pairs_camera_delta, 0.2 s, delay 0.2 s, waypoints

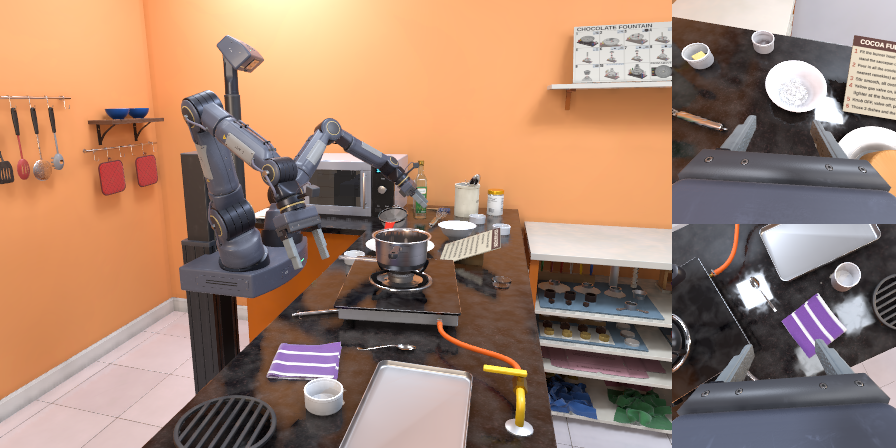R -59 83 1177, 34 94 -4, -61 19 -76, 88. L 383 -91 2133, 70 72 1, -22 23 -95, 79. Base. Camera 1430, -1 -97 -24

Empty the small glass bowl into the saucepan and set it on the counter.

R: position x=+0 y=+0 z=+0 | L: position x=+0 y=+0 z=+0 | base forward=-12 left=-2 turn_left=-6.0
